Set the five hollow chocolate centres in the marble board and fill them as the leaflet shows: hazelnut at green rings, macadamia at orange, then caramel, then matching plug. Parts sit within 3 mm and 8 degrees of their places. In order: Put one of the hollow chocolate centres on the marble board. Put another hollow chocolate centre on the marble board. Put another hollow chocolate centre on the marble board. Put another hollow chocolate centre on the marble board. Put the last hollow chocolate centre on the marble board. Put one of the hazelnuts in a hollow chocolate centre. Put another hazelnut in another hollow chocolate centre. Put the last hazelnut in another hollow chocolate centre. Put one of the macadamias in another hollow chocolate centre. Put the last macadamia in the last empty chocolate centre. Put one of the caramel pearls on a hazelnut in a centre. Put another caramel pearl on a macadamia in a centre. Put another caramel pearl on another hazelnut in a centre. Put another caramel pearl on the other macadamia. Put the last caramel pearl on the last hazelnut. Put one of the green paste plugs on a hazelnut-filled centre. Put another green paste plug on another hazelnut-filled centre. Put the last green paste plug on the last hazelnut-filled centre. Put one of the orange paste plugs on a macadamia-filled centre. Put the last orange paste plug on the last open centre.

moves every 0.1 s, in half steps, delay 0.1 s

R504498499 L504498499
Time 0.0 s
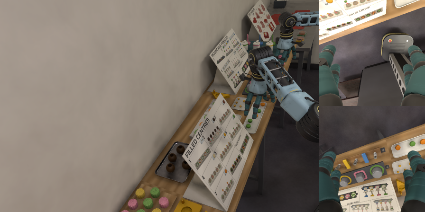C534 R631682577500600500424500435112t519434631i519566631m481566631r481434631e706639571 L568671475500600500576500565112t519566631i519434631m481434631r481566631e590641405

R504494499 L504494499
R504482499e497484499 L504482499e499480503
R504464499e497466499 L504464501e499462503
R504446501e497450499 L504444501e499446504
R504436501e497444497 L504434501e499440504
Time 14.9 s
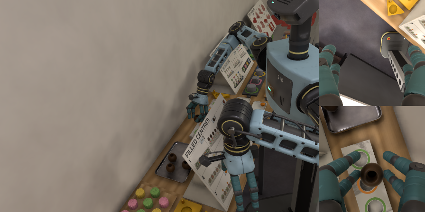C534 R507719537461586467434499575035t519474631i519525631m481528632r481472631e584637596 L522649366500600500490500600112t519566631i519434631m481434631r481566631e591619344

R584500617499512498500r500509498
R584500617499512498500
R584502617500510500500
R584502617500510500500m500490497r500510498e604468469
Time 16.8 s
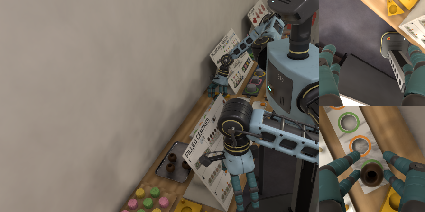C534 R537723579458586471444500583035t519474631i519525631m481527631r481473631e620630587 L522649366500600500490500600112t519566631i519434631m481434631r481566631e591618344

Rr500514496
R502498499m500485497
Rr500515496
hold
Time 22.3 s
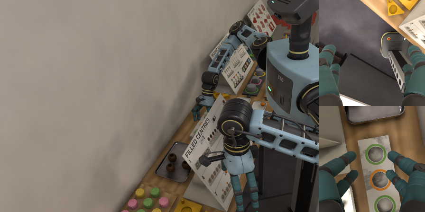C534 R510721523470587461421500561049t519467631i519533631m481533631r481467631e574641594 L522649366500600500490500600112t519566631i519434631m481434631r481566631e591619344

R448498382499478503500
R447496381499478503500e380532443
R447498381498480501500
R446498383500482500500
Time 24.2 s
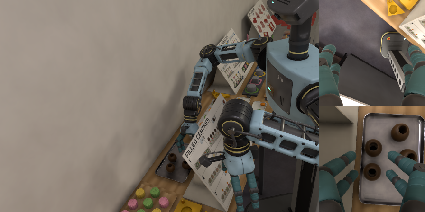C534 R489722479479587455410500543049t519467631i519533631m481533631r481467631e536652569 L522649366500600500490500600112t519566631i519434631m481434631r481566631e591619344

hold
hold
R503514501
R502530499
R504542499
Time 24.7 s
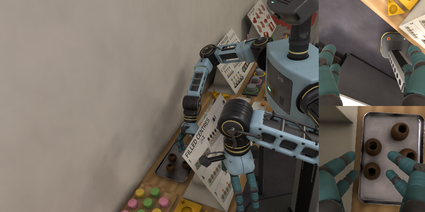C534 R489723479479587455410500543049t519467631i519533631m481533631r481467631e536653568 L522649366500600500490500600112t519566631i519434631m481434631r481566631e591619344

R504544501
R503538501
R503530501
R503518501
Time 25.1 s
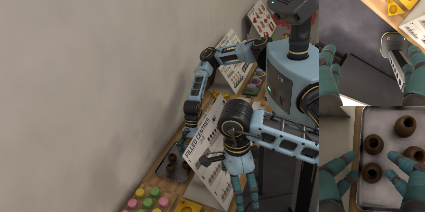C534 R489730479479587455410500543049t519467631i519533631m481533631r481467631e535656567 L522649366500600500490500600112t519566631i519434631m481434631r481566631e591619344

hold
hold
hold
hold
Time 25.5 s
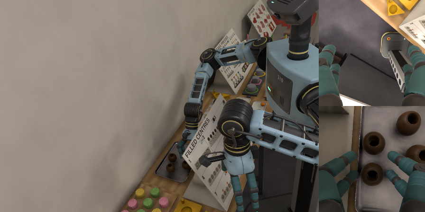C534 R489732479479587455410500543049t519467631i519533631m481533631r481467631e535657567 L522649366500600500490500600112t519566631i519434631m481434631r481566631e591619344

Rt500505500i500495500m500495500r500505500
hold
Rt500505500i500495500m500495500r500505500
Rt500501500i500499500m500499500r500501500
Rt500504499i500494499m500494499r500506499
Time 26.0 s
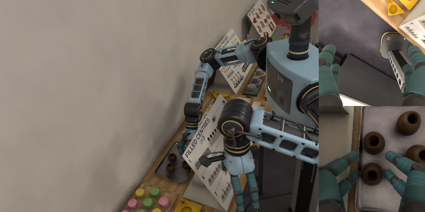C534 R489732479479587455410500543040t519472631i519529631m481529631r481471631e536657567 L522649366500600500490500600112t519566631i519434631m481434631r481566631e591619344

hold
Rt500504499r500506499
Rm500495499
Rt500499501i500502501m500498500r500502500
Rt500498501m500497500
hold
Ri500501500m500496500r500503500
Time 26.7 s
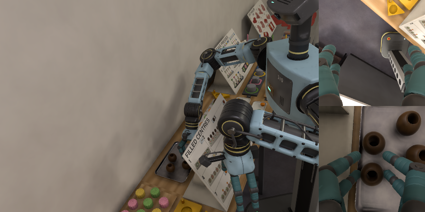C534 R489732479479587455410500543035t519474631i519526631m481528631r481472632e535657567 L522649366500600500490500600112t519566631i519434631m481434631r481566631e591619344

hold
Rm500495500r500504500
R503496501r500504499
R501480502r500505499e496486501
R504460505m500495499
R509440520500502500500m500494499r500505499
R520432542500506500500
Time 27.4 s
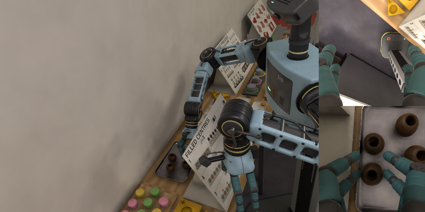C534 R489728479478587455410500543035t519474631i519526631m481527632r481473632e536654568 L522649366500600500490500600112t519566631i519434631m481434631r481566631e591619344

R532440571500510500500m500494498r500506499
R545456597500514500500
R552474611499516498500m500494498
R557488618499520498500m500493498r500507498
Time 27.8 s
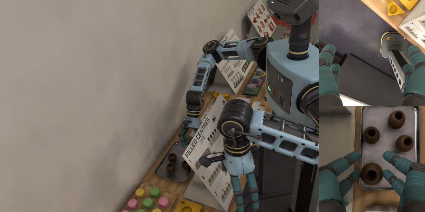C534 R495719491475587456412499548035t519474631i519526631m481527631r481472632e546648581 L522649366500600500490500600112t519566631i519434631m481434631r481566631e591619344

R557496618499522498500
R555498619500524500500
R555500619500526500500r500508498
R555500621500526500500
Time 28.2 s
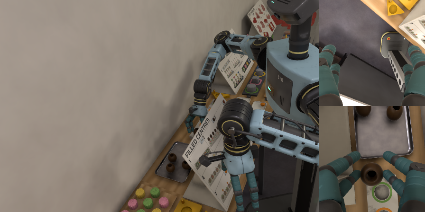C534 R503718510470586459419500559035t519474631i519526631m481527631r481473631e565643592 L522649366500600500490500600112t519566631i519434631m481434631r481566631e591619344

R557500620501526497500m500492498
R558500622501526497500
R557500620501526497500r500508498e622460512
R555500621500524500500
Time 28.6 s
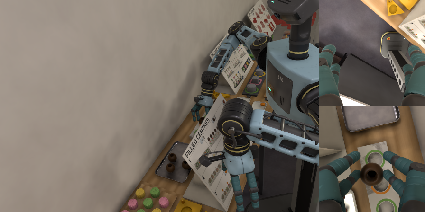C534 R512718530465586464429500570035t519474631i519526631m481527631r481473631e586636596 L522649366500600500490500600112t519566631i519434631m481434631r481566631e591619344

R555500621500522500500r500509498
R557502618500522500500m500491498
R553504615502518499500
R549508608502516499500e575474479
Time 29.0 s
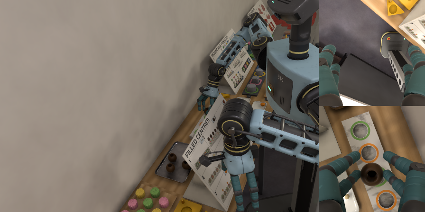C534 R521718550460586469438500579035t519474631i519526631m481527631r481473631e603629594 L522649366500600500490500600112t519566631i519434631m481434631r481566631e591618344

R540518588r500510498e552486485
R529524562500506500500e527496491
R518520536500504500500m500490498
hold
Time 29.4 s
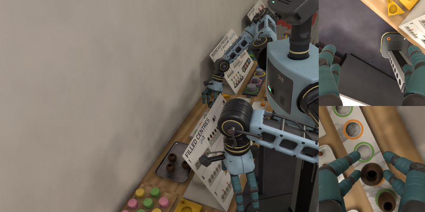C534 R527721563459586471443500582035t519474631i519526631m481527631r481473631e610627592 L522649366500600500490500600112t519566631i519434631m481434631r481566631e591619344

hold
Rr500510498
Rm500489498
Rr500511498
hold
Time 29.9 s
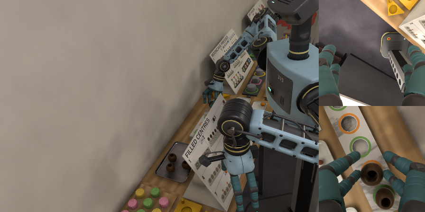C534 R528722565459586472444500583035t519474631i519526631m481527631r481473631e610627592 L522649366500600500490500600112t519566631i519434631m481434631r481566631e591619344

Rm500489498
R503500497
hold
Rm500488498
R502498499r500512498
hold
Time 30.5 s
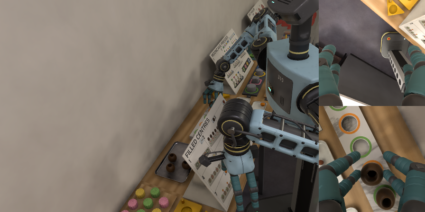C534 R528722564459587472444500583035t519474631i519526631m481527632r481474632e610627592 L522649366500600500490500600112t519566631i519434631m481434631r481566631e591619344

Rm500488497
hold
R502506499r500512497
R503518501
R503528501m500487496
R501530502
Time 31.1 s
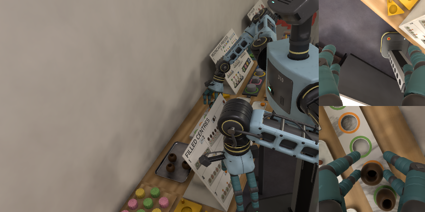C534 R528725564459586472443500582035t519474631i519526631m481527632r481473632e608628592 L522649366500600500490500600112t519566631i519434631m481434631r481566631e591619344

R501528502r500513496
R503524501
R503516501m500487496
hold
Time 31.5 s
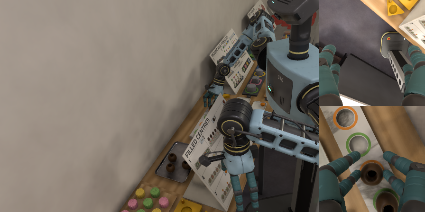C534 R528729565459586471443500582035t519474631i519526631m481527631r481474631e605629593 L522649366500600500490500600112t519566631i519434631m481434631r481566631e591619344

hold
hold
Rt500494500i500506500m500492497r500507497
Rt500493500i500507500m500495497r500505497
Rm500496498r500504498
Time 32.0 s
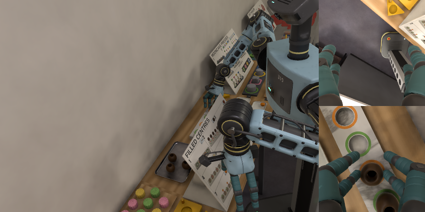C534 R528729565459586472443500582043t519470631i519529631m481527630r481473631e605629593 L522649366500600500490500600112t519566631i519434631m481434631r481566631e591619344

Rt500497500m500497498r500503498
Rm500498499r500502499
Rm500499499r500501499
Rm500500499r500500499
Rm500501500r500499500
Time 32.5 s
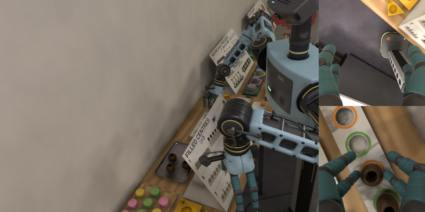C534 R528729565459586472443500582049t519467631i519532631m481528629r481472629e605629593 L522649366500600500490500600112t519566631i519434631m481434631r481566631e591619344

Rm500502501r500498501
Rm500504502r500496502
R502500499m500504501
Rm500503501r500497501
hold
R501488497
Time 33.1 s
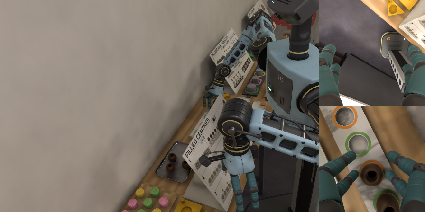C534 R528729565459587472443500583049t519467631i519532631m481532631r481468631e605629593 L522649366500600500490500600112t519566631i519434631m481434631r481566631e591619344

R498470494m500501500
R486456477500498500500
R468452448500496500500e491502503
R450460420500494500500e461520511
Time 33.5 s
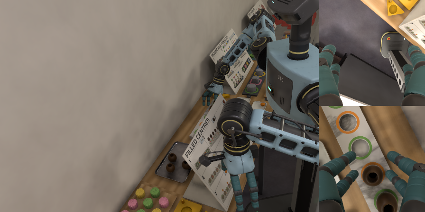C534 R526724561459587471443500582049t519467631i519532631m481533631r481468631e606628593 L522649366500600500490500600112t519566631i519434631m481434631r481566631e591619344

R437472399500494500500e434536516
R429484389500492500500
R425492384500492500500
R425496384501492502500
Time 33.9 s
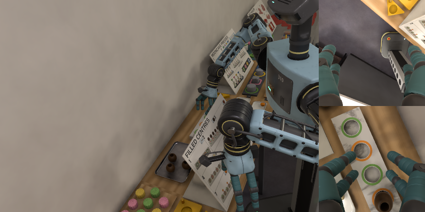C534 R514721544461587470439500579049t519467631i519532631m481533631r481468631e592635596 L522649366500600500490500600112t519566631i519434631m481434631r481566631e591619344

R425496384501490502500
R427496383499490503500
R429498383498488501500
R427498383498488501500
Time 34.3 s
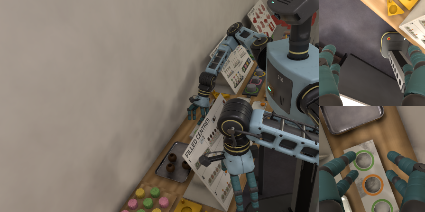C534 R502720525463587468435500576049t519467631i519532631m481533631r481468631e571642593 L522649366500600500490500600112t519566631i519434631m481434631r481566631e591619344

R427498383500488500500e371528444
R427498383501490502500
R427498383501490502500
R429498383499490503500
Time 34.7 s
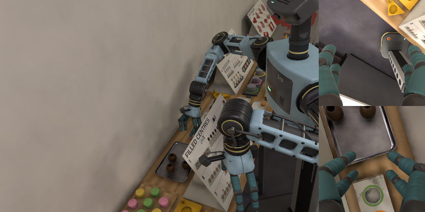C534 R489721506465587466430500572049t519467631i519532631m481533631r481468631e550647583 L522649366500600500490500600112t519566631i519434631m481434631r481566631e591619344

R427498383499490503500
R427498383499490503500
R428498385498490501500
R428498387498492501500
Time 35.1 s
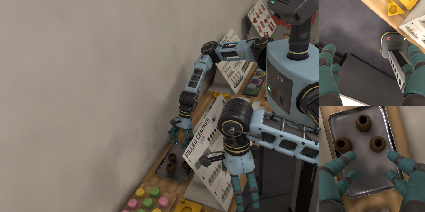C534 R476720486467587463426500567049t519467631i519532631m481533631r481468631e535650568 L522649366500600500490500600112t519566631i519434631m481434631r481566631e591619344

R431500390498492501500
R438504403
R450508422
R468510448
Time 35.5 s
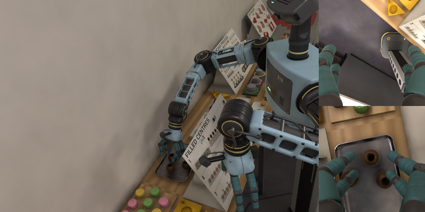C534 R465721469469587462424501565049t519467631i519532631m481533631r481468631e526653551 L522649366500600500490500600112t519566631i519434631m481434631r481566631e591619344

R483508474
R494504494501500502500
hold
hold
